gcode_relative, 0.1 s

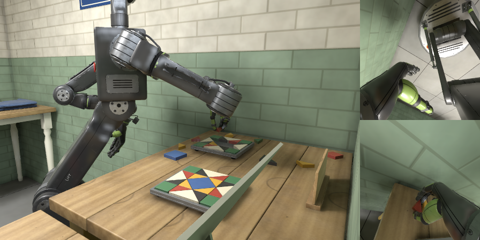R 446 33 860, 0 -1 -100, 93 37 0, 27, tips 15 25 124, 24 66 125, 6 67 125, -10 40 62, -21 40 56. L -62 193 755, -86 -22 -46, -39 -32 87, 96, tips 15 12 123, 21 -106 124, 4 -106 125, -13 -107 122, -28 -104 102. Base. Camera -24 -1025 1135, 25 94 -21, 97 -26 0

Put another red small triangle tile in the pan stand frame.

T1 G91 G1 X-3.2 Y-14.2 Z3.8 A0.1 B0.2 C2.4 S11.6
